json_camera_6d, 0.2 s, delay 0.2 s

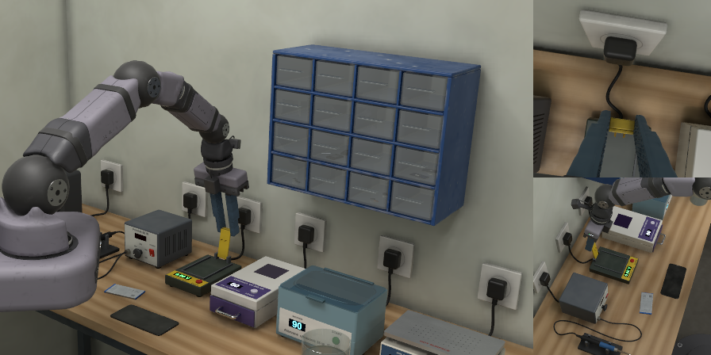R -96 125 1804, 9 88 47, 82 20 -54, 30. Camera 772, 4 -95 -30
{"arm": {"position": [-0.096, 0.125, 1.804], "rotation": [0.564, -0.437, 0.700, 0.820, 0.201, -0.535], "gripper": 0.030}}

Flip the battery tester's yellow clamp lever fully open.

{"arm": {"position": [-0.095, 0.127, 1.807], "rotation": [0.564, -0.444, 0.696, 0.820, 0.203, -0.535], "gripper": 0.050}}
